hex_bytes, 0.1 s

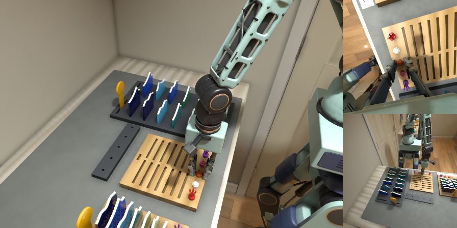R 106 636 492, 0 100 1, -95 0 33, 26. Base. Camera 688, 2 65 76, 100 -4 0

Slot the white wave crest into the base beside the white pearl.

7F3802799800800800CF6800800800
